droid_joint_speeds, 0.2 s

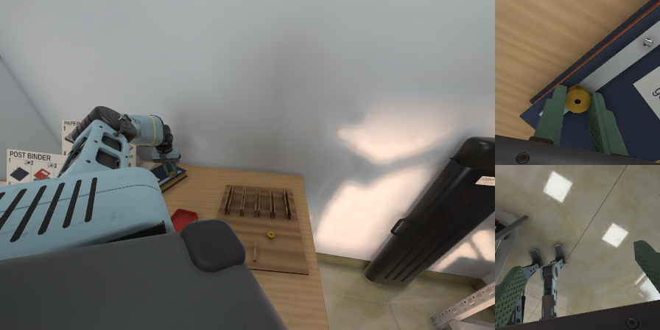R joints 0 131 32 99 125 -83 28, 471 -372 308, 0 0 -100, 0 -100 0, 110. L joints 18 102 -43 47 -42 64 4, 226 837 62, 0 0 -100, -88 47 0, 23. Torso joints 409. Base. Head 56 33. Camera 162 74 536, 47 70 -54, 83 -56 0

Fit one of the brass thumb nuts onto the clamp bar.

[0.00, 0.00, 0.00, 0.00, 0.00, 0.00, 0.00, 0.00, 0.24, -0.06, -0.06, -0.02, -0.20, 0.09, -1.88, 1.00, 0.000, 0.000, 0.000, 0.00, 0.00, 0.00]
